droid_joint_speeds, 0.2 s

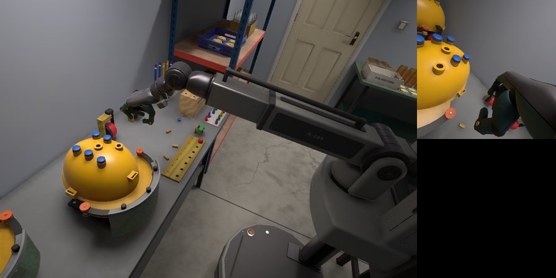R joints -9 95 144 2 -56 -4, 777 144 274, 4 1 -100, 98 21 5, 15, tips 17 24 104, 17 72 106, 6 36 87, -8 32 78, -18 32 70. Torso joints 689. Base. Camera 395 671 782, 18 -74 -65, -91 -38 18

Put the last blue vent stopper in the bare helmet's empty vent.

[0.26, -0.13, -0.030, -0.25, 0.12, 0.39, 0.84, 0.000, 0.000, 0.000, 0.000, 0.000, 0.000, 0.000, 0.000, 0.000, 0.000, 0.000, 0.000, 0.000, 0.000, 0.000, 0.000, 0.000, 0.000, 0.00]
